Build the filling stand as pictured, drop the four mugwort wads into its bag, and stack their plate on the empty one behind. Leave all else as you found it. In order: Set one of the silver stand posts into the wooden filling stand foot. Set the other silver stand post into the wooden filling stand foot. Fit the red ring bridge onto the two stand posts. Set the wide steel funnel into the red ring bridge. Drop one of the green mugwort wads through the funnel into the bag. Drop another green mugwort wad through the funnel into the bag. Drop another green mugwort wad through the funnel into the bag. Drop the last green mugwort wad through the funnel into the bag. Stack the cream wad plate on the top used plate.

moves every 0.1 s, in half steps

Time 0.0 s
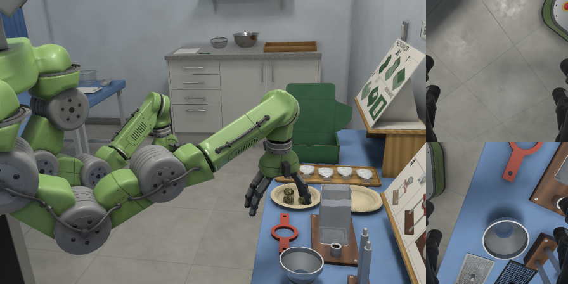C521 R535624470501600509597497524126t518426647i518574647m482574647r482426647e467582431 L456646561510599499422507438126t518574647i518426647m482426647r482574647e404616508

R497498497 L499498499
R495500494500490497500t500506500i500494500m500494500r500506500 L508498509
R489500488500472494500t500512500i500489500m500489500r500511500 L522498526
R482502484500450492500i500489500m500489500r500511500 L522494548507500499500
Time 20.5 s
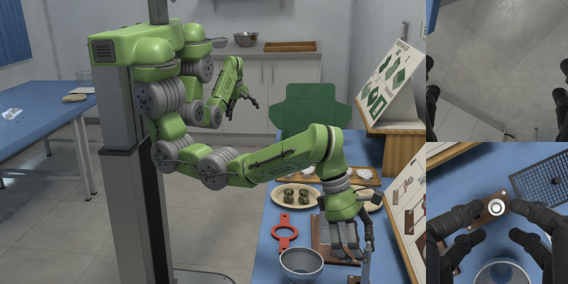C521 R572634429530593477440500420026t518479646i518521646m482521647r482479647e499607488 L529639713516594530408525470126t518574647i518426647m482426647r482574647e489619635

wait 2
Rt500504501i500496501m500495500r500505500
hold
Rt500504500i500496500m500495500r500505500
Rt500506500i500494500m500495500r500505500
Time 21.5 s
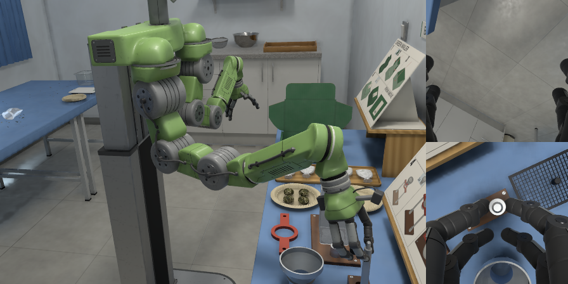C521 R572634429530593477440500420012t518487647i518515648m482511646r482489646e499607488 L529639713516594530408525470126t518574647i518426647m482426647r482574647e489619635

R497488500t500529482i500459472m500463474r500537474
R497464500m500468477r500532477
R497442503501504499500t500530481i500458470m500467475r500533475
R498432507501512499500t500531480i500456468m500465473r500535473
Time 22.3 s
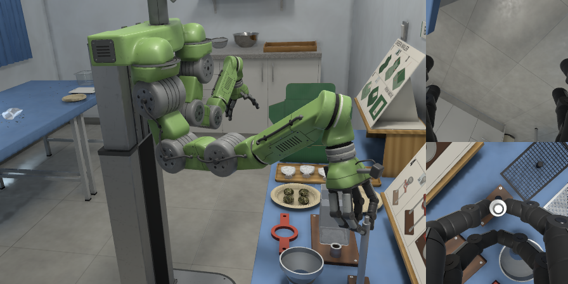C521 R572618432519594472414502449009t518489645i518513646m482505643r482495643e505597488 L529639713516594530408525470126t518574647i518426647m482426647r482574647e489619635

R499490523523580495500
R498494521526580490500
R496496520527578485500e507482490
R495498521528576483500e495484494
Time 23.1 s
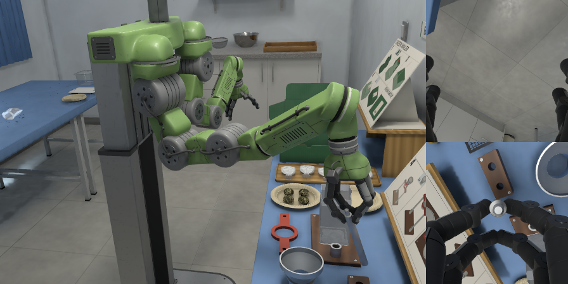C521 R571618442515598489424519562009t518489645i518513646m482505643r482495643e505591488 L529639713516594530408525470126t518574647i518426647m482426647r482574647e489619635

R499498525515582489500e495502513 Le501504501
R498500524515582489500e494498514 Le501504501
R498496524514584492500e494494514 Le501504501
R496498525514584492500
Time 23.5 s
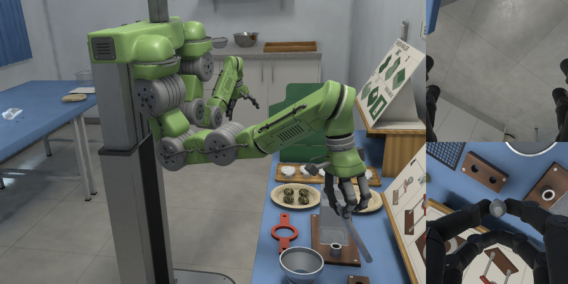C521 R571618447516598489475514596009t518489645i518513646m482505643r482495643e504591491 L529639713516594530408525470126t518574647i518426647m482426647r482574647e489620635

R496498525514582492500
R498500524516582491500
R498498524516582491500
R496500525514582492500
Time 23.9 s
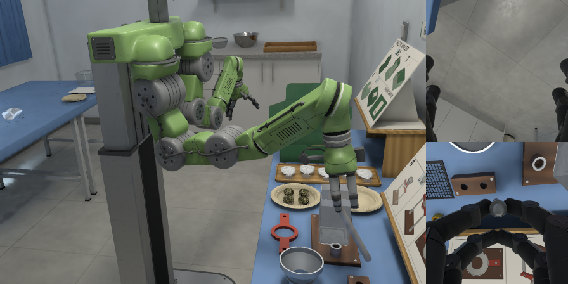C521 R571618452516598490535503594009t518489645i518513646m482505643r482495643e504595493 L529639713516594530408525470126t518574647i518426647m482426647r482574647e489620636

R496498525514582492500
R496498523514582492500
R496498523516582494500
R498500524519582496500t500531480i500454465
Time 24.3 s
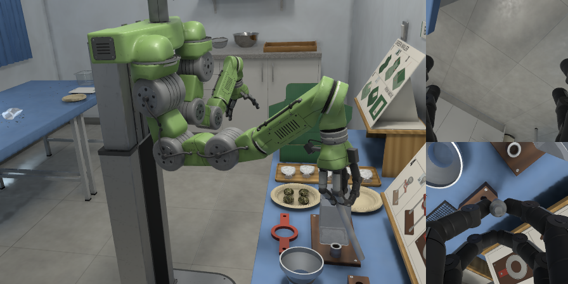C521 R571618457516598491582492557009t518489645i518513646m482505643r482495643e504597495 L529639713516594530408525470126t518574647i518426647m482426647r482574647e489620636

R499498523525580501500
R496498520534578504500
R497498517539574504500
R497500517541572506500
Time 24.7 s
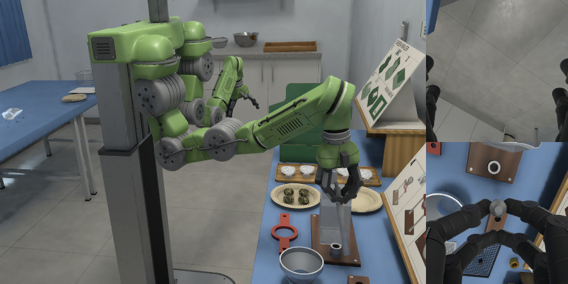C521 R571618462512599506599488500009t519489645i518513646m482505643r482495643e503589494 L529639713516594530408525470126t518574647i518426647m482426647r482574647e489620636

R495498518541574503500
R494498520540576501500
R495502521534576498500e475524499 Le499492496
R495502521524578497500e473550509 Le499490496
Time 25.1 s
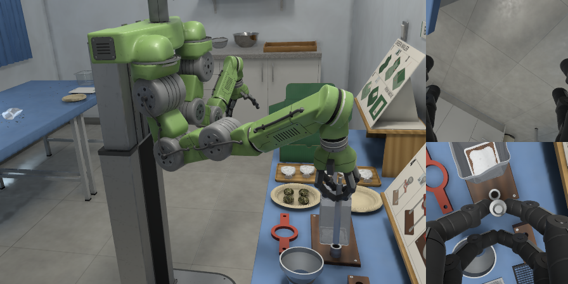C521 R571618467520595525584497446009t519489645i518513646m482505643r482495643e500589492 L529638713516594530408525470126t518574647i518426647m482426647r482574647e489619635

R494510517516568496500
R495520513509546497500e480550516
R498516507503524500500
R498510504500510500500
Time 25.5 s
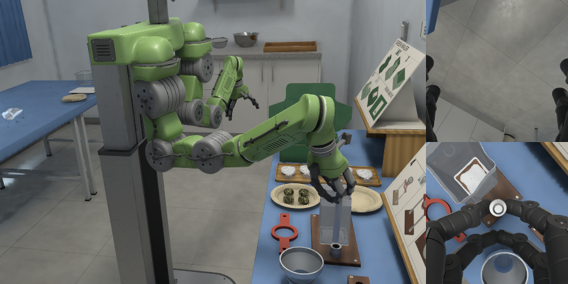C521 R570621470530593523560500420009t519489645i518513646m482505643r482495643e496599495 L529638713516594530408525470126t518574647i518426647m482426647r482574647e489619635

hold
hold
hold
hold
R497502497499500499500
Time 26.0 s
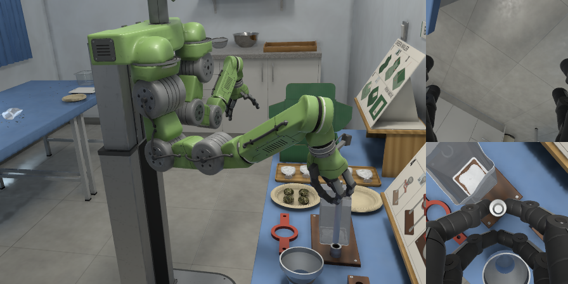C521 R570622470530593522559500419009t519489645i518513646m482505643r482495643e496600495 L529639713516594530408525470126t518574647i518426647m482426647r482574647e489619635

R497510497
R497516500499500499500
R497520500
R497524500
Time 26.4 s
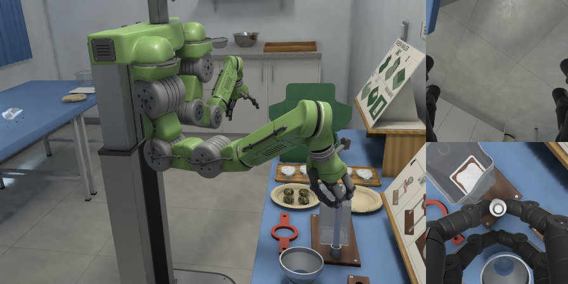C521 R570625470531593521559499419009t518489645i518513646m482505643r482495643e495603495 L529639713516594530408525470126t518574647i518426647m482426647r482574647e489619635

R497528500
R499526501
R497522500
hold
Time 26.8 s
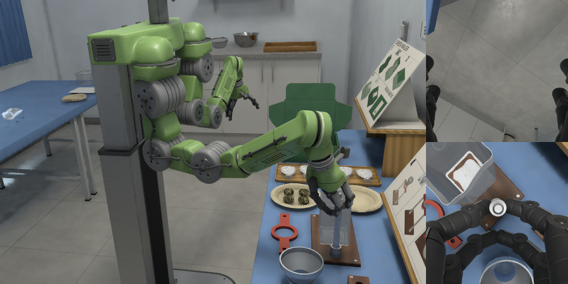C521 R570631470531593521559499419009t518489645i518513646m482505643r482495643e494607496 L529639713516594530408525470126t518574647i518426647m482426647r482574647e489619635

R497504500
hold
hold
R499498499t500524487i500462476m500471481r500529481
R499496499t500509496i500485494m500489495r500511495
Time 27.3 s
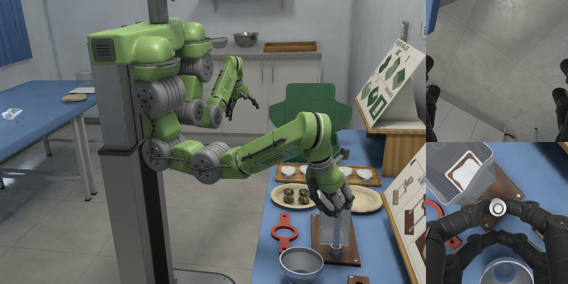C521 R570631470531593521559499419009t518489646i518513646m482505643r482495643e494607496 L529639713516594530408525470126t518574647i518426647m482426647r482574647e489619635

R500494500t500499500i500500501m500500501r500500501
R499494501t500499500i500501500m500501500r500499500
R497492500t500499499i500502499m500501499r500499499
R497490500t500499499i500502499m500501499r500499499
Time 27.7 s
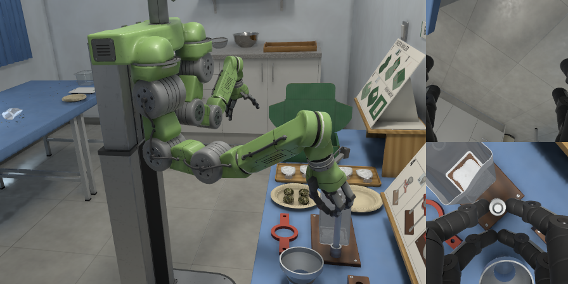C521 R570630470531593521559499419014t518486646i518516646m482507644r482493644e494607496 L529639713516594530408525470126t518574647i518426647m482426647r482574647e489619635

R497476500t500495499i500505499m500507500r500493500
R496460498497498500500t500487501i500511500m500515502r500485502
R485448495487488498500t500483501i500515500m500521503r500479503
R470454495477476496500t500481501i500518500m500524502r500476502
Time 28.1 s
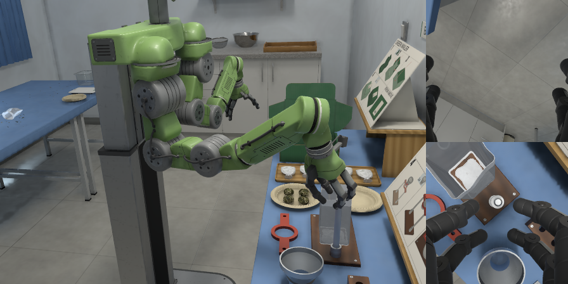C521 R568622469531594517563493423040t518472646i518527646m482523646r482477646e494602496 L529639713516594530408525470126t518574647i518426647m482426647r482574647e489619635

R454488491461458496500t500482500i500519500m500523501r500477501e466504528 Le500498500
R440526488448444497500t500482500i500519500m500522500r500478500
R434546485443440501500t500486500i500516500m500518500r500482500
R437546485445442505500t500491500i500510500
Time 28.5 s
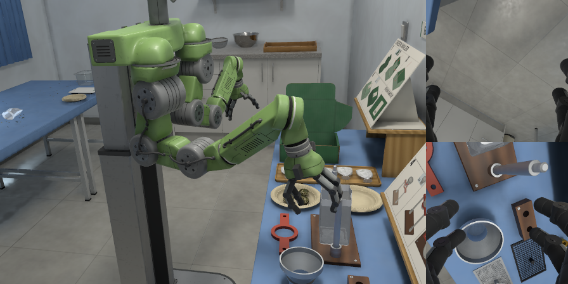C521 R556627465530595494587470460081t518451647i518548647m482547646r482453646e484606504 L529638713516594530408525470126t518574647i518426647m482426647r482574647e488618635

R448540488456452508500m500506500r500494500
R462528492469466507500
R479516495483482505500
R493506498
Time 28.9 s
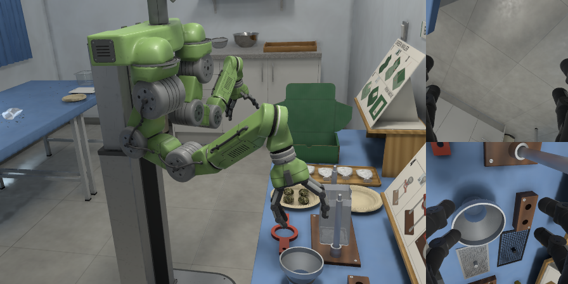C521 R550632464529594481594468486086t519449646i518551647m482551646r482449646e475612510 L529639713516594530408525470126t518574647i518426647m482426647r482574647e489618635

hold
hold
hold
hold
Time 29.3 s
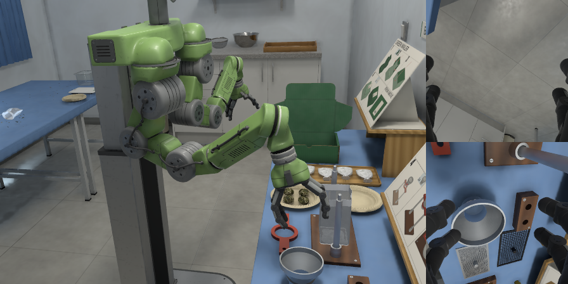C521 R550632464529594481594468486086t519449646i518551646m482551646r482449646e475612510 L529639713516594530408525470126t518574647i518426647m482426647r482574647e489618635

B493503500
B481510500
B467518500
B459522500
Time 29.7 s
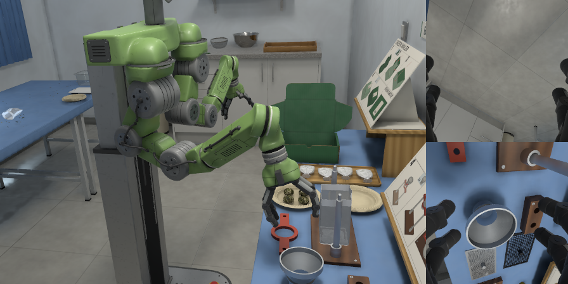C521 R542633470529594482594469485086t519449646i518551646m482551646r482449646e469612516 L521638719516594531408525470126t518574647i518426647m482426647r482574647e482618640

B459522500
B468517501
B483509500
hold
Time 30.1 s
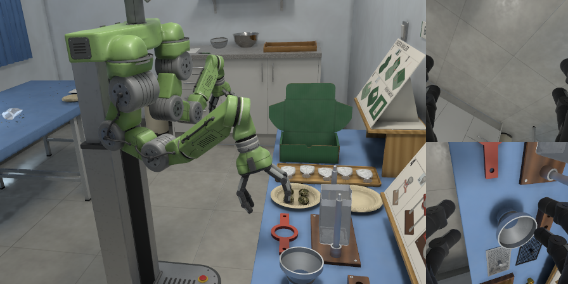C521 R530630481530594481593467486086t519449646i518551646m482551646r482449646e457612526 L509639730517594530408526470126t518574647i518426647m482426647r482574647e470618650

hold
hold
hold
hold
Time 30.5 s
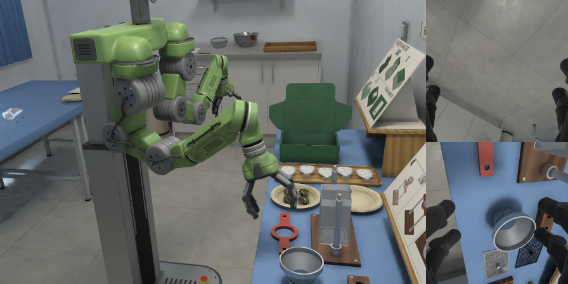C521 R533632478529594482594469485086t519449646i518551646m482551646r482449646e458612525 L512638727516594531408525470126t518574647i518426647m482426647r482574647e471618649

hold
hold
hold
hold
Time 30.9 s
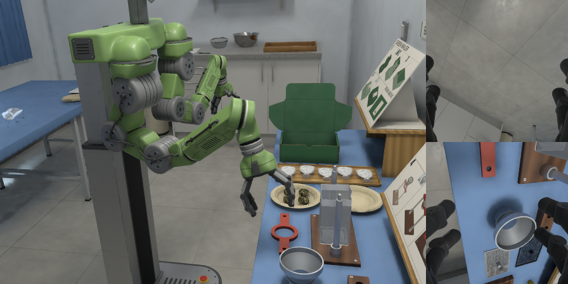C521 R532632479529594481594468486086t519449646i518551646m482551646r482449646e458612525 L511639728516594530408525470126t518574647i518426647m482426647r482574647e471618650

hold
hold
R505508514503500503500
R514522530507500510500e518508499
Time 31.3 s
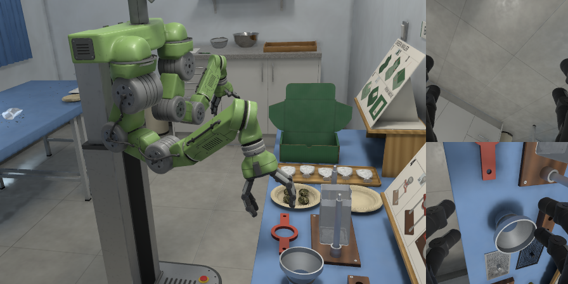C521 R533633481527595483594470485086t519449646i518551646m482551646r482449646e458612525 L511639728516594530408525470126t518574647i518426647m482426647r482574647e471618650

R524538546509500516500
R533548556513500520500
R539552565515500522500
R537554566516500523500
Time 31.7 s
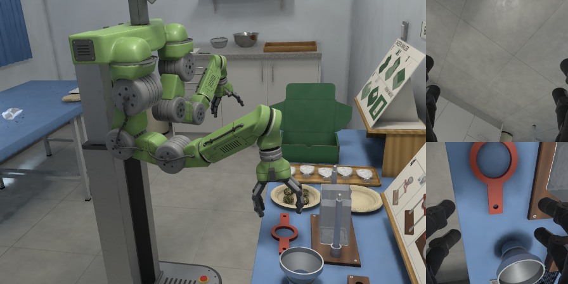C521 R540644493512599492598487483086t519449646i518551646m482551646r482449646e466612525 L511639728516594530408525470126t518574647i518426647m482426647r482574647e471619650

R532558561515500522500
R525558550512500519500
R516550532510500510500
R505538512506500503500
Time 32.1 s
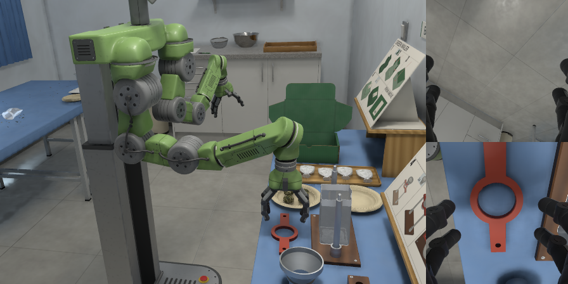C521 R545655503500600500598500482086t519449646i518551646m482551646r482449646e474613525 L511639728516594530408525470126t518574647i518426647m482426647r482574647e471619650

R499522501
hold
hold
hold
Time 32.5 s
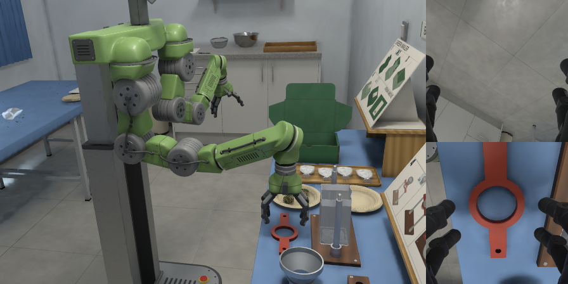C521 R545657503500600500598500482086t519449646i518551646m482551646r482449646e474615525 L511639728516594530408525470126t518574647i518426647m482426647r482574647e471619650

R499514499
R499528499
R497536500
R499536499
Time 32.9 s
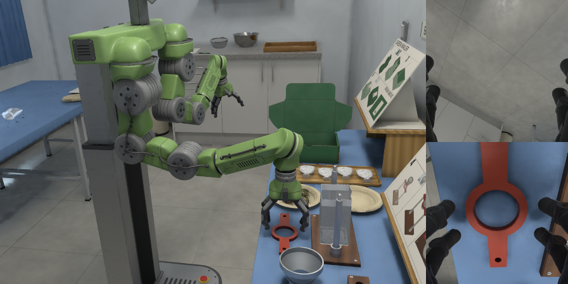C521 R545663503500600500598500482086t519449646i518551646m482551646r482449646e474618525 L511639728516594530408525470126t518574647i518426647m482426647r482574647e471619650

R497534500
R497528500
R497518500
hold
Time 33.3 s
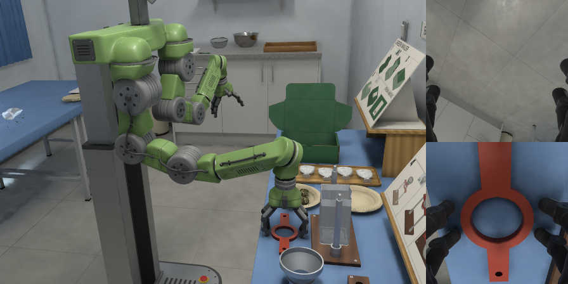C521 R545668503500600500598500482086t519449646i518551646m482551646r482449646e473621526 L511639728516594530408525470126t518574647i518426647m482426647r482574647e471619650

hold
Rt500506500i500497500m500497500r500503500
Rt500508500i500491500m500491500r500509500
Rt500507500i500488500m500488500r500512500
Rt500506500i500495500m500495500r500506500
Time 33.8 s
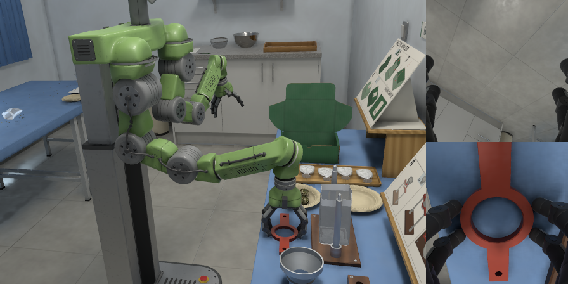C521 R545668503500600500598500482071t518456646i518543646m482543646r482456646e473621526 L511639728516594530408525470126t518574647i518426647m482426647r482574647e471619650

Rt500505500i500495500m500495500r500505500
Rt500502500i500489499m500489499r500511499
Rt500517498i500467493m500466493r500533493
Rt500531492i500450482m500449482r500551482
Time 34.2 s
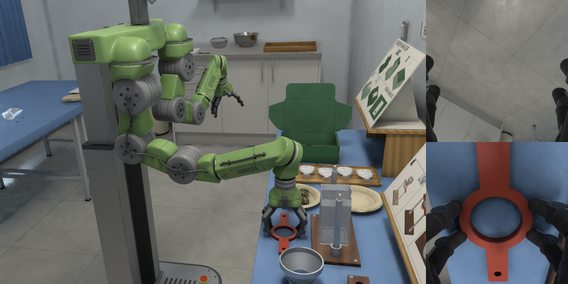C521 R545668503500600500598500482065t519458647i518539646m482540646r482457646e473621526 L511639728516594530408525470126t518574647i518426647m482426647r482574647e471619650

R499496499t500536490i500448479m500447479r500555478
R499480499t499533491i500453482m500453482r500552481
R499460499t499527494i500459486m500459486r500546486
R499436499497500494500t499522496i500465490m500464490r500539490
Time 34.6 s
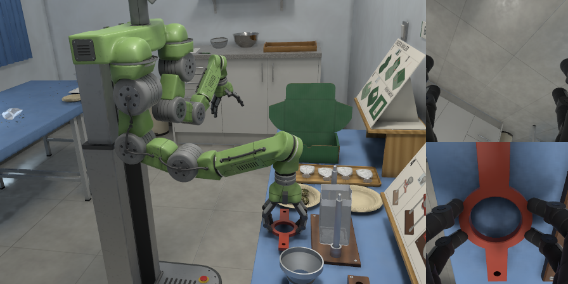C521 R545663502501600500598499482064t519459646i518539646m482539646r482458646e473619525 L511639728516594530408525470126t518574647i518426647m482426647r482574647e471619650

R500420497495500486500t499518497i500469492m500469492r500535492
R500420497492500474500t499516498i500472494m500472494r500532494
R502428496491500470500t499515498i500474494m500473494r500531494
R506420495492502474500t499516498
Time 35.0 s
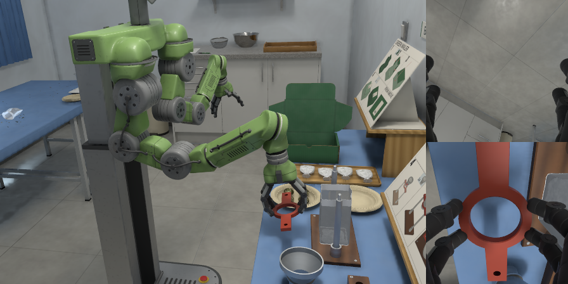C521 R546646502519598494597480483065t519458646i518539646m482539646r482457646e468618527 L511639728516594530408525470126t518574647i518426647m482426647r482574647e471619650

R513408491494502481500t499519497i500470493m500470493r500536492
R527404485498502489500t499520497i500469492m500468492r500537491e527448491 Le500502500
R544408483
R566424480500502500500
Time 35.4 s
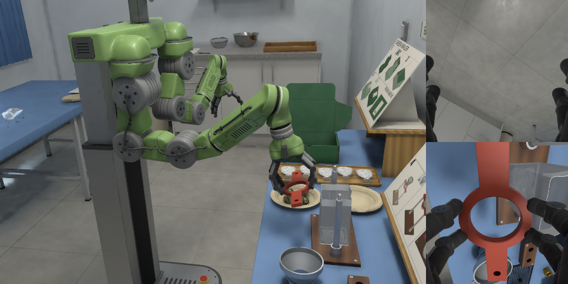C521 R554627499526596492595473482065t519458646i518539646m482539646r482457646e474608525 L511639728516594530408525470126t518574647i518426647m482426647r482574647e471619650

R581444479500502503500
R580454480504502513500m501469493r501536492
R570460484508500523500
R560462485509500527500t499519497i501470493m501470493r501535492
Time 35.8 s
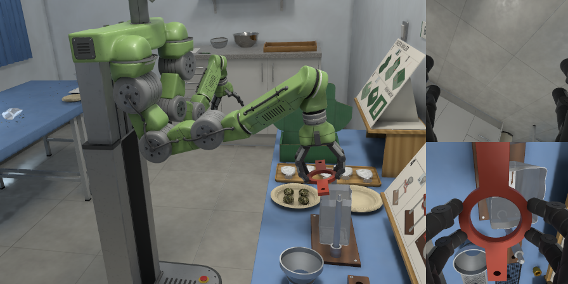C521 R570618495513599496597487480065t519458646i518539646m482539646r482457646e493592519 L511639728516594530408525470126t518574647i518426647m482426647r482574647e471619650

R553464486509502527500
R543476490508502520500
R529502493504500510500
R514520495i501470493m501469493r501536492
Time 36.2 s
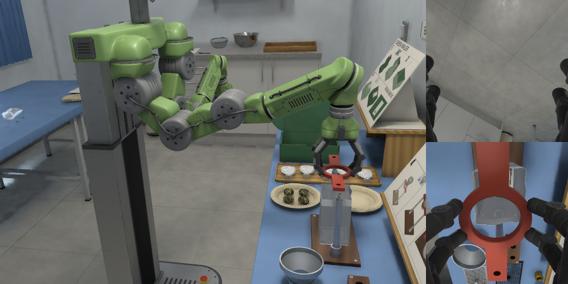C521 R578616493499600500598501479065t519458646i518539646m482539646r482457646e508575515 L511639728516594530408525470126t518574647i518426647m482426647r482574647e471619650

hold
hold
hold
hold
hold
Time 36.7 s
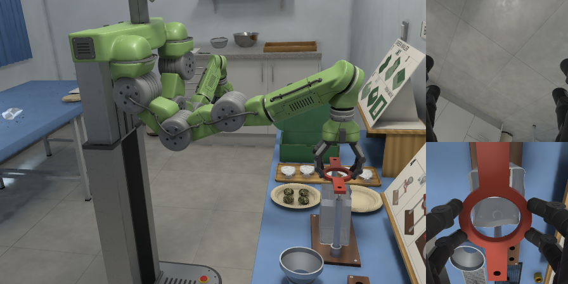C521 R579617493500600500598500479065t519458646i518539646m482539646r482457646e508577515 L511639728516594530408525470126t518574647i518426647m482426647r482574647e471619650

R500504500i501470493m501469493r501536492
R501506501499500501500i501470493m501469493r501536492
R500508503i501470493m501469493r501536492
R499508501i501470493m501469493r501536492
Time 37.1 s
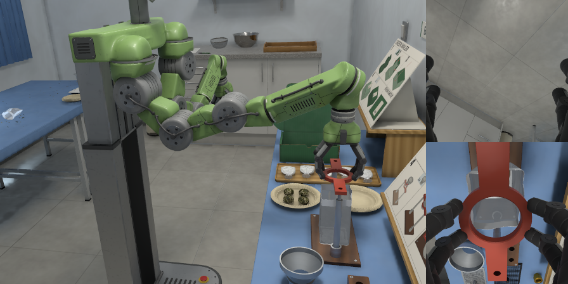C521 R579618493499600499598501479065t519458646i518539646m482539646r482457646e509578515 L511639728516594530408525470126t518574647i518426647m482426647r482574647e471619650

R497510500i501470493m501469493r501536492
R497508500i501470493m501469493r501536492
R496508498i501470493m501469493r501536492
R499508499i501470493m501469493r501536492
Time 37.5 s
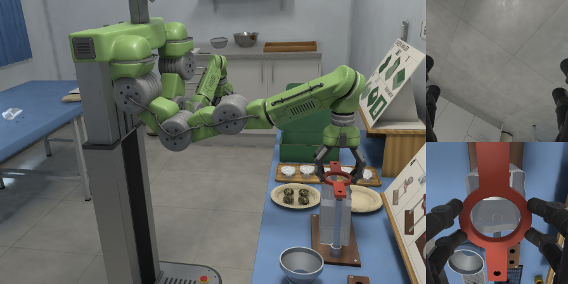C521 R579620493499600499598501479065t519458646i518539646m482539646r482457646e509580515 L511639728516594530408525470126t518574647i518426647m482426647r482574647e471619650

R499508499i501470493m501469493r501536492
R497508500i501470493m501469492r501536491
R496508501i501470493m501469492r501536491
R497508500i502470493m502469493r502536492
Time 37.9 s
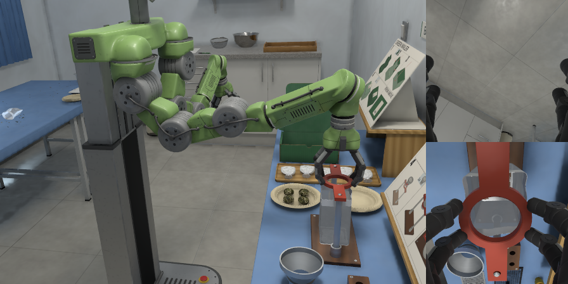C521 R579622493499600499598501479065t519458646i518539646m482539646r482457646e509582515 L511639728516594530408525470126t518574647i518426647m482426647r482574647e471619650

Ri502470493m502470493r502536492
Ri502470493m502470493r502536492
Ri502470493m502469492r502536491
Ri502470493m502469492r502536491
Ri502470493m502469492r502536491
Ri502470493m502470493r502536492
Ri502470493m502470493r502536492
R496500498i502470493m502470493r502536492
Ri502470493m502469492r502536491
Ri502470493m502469492r502536491
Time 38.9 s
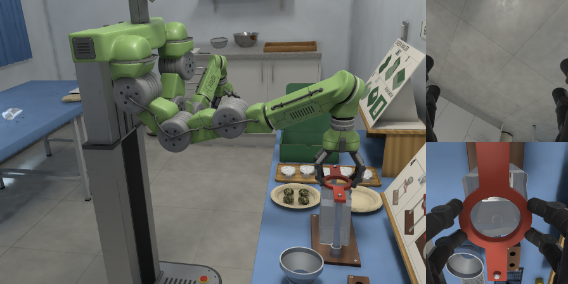C521 R579623493499600499598500479065t519458646i518539646m482539646r482457646e509582515 L511639728516594530408525470126t518574647i518426647m482426647r482574647e471619650

R497500500i502470493m502469492r502536491
Ri502470493m502470493r502536492
Rt499512499i501481497m501481497r501522497
R497498500t500502500i500497500m500497500r500504500
R497496500t500499500i500501500m500501500r500499500
R497494500t500499500i500501500m500501500r500499500
R497492500t500498500i500501500m500501500r500498500
R497492500t500498500i500502500m500502500r500498500
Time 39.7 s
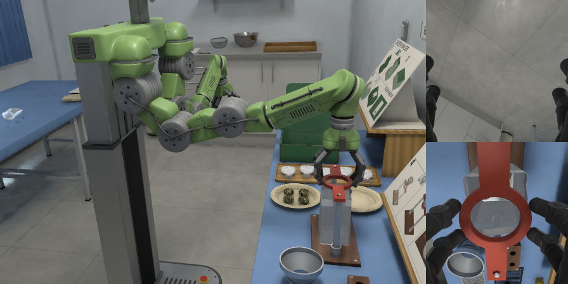C521 R579622493499600499598501479070t519455647i518541647m482542647r482454647e509582515 L511639728516594530408525470126t518574647i518426647m482426647r482574647e471619650

R497488500t500493500i500510500m500509500r500493500
R497478500t499492500i500511500m500510500r500492500
R497470497t499495500i500508500m500508500r500496500
R497466497m500503500
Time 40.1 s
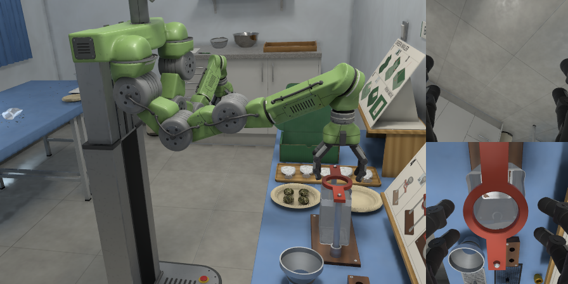C521 R579618493499600499598500479087t519448647i518551647m482551647r482448647e509579515 L511639728516594530408525470126t518574647i518426647m482426647r482574647e471619650

R497468500
R497482500
hold
hold
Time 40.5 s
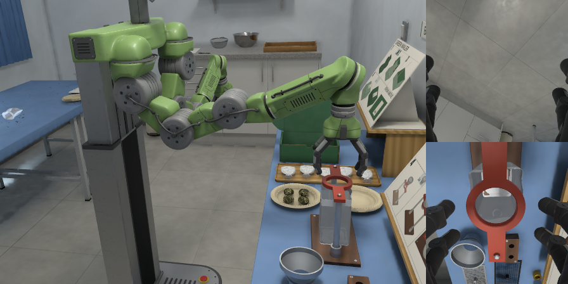C521 R579614493499600499598501479086t518449647i518551647m482551647r482449647e509575515 L511639728516594530408525470126t518574647i518426647m482426647r482574647e471619650

R485496492497504494500t500506500i500496500m500496500r500505500
R471496483495508488500t500512500i500490500m500490500r500510500
R458500476492510480500t500513500i500488500m500488500r500512500e445548502
R452506471491512473500t500508500i500488500m500488500r500512500e430564505 Le501500501
